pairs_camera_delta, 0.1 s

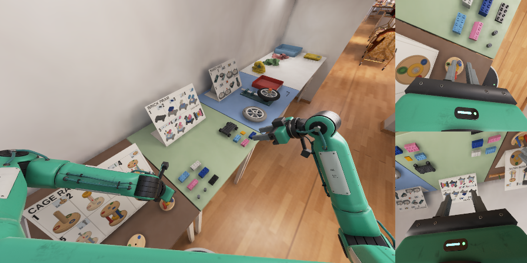R 252 10 603, -54 14 83, -67 52 -53, 50. L -130 276 679, 19 43 88, 86 36 -36, 24. Base. Camera 1602, 0 -70 -71

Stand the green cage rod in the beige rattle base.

R: position x=+0 y=+0 z=+0 rotation rx=-0.1 ry=+0.1 rz=+0.0 | L: position x=-7 y=-37 z=-32 rotation rx=-0.1 ry=-3.5 rz=-3.5 | base forward=+0 left=+0 turn_left=+0.0
